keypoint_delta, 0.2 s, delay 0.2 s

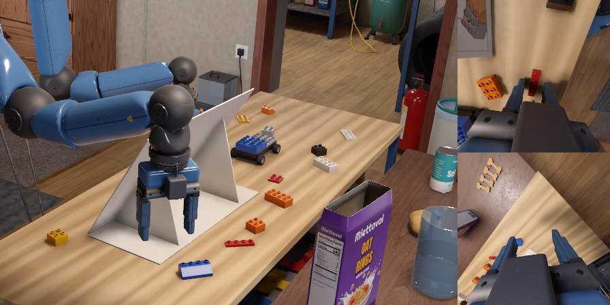R -62 647 1156, 0 100 0, -92 0 -40, 73. L -78 805 1861, 0 100 0, -86 0 51, 38. Base. Camera 1687, 3 39 92, 100 -7 0

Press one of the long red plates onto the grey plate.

R500500500 L499502500533500482468500520 B500500500
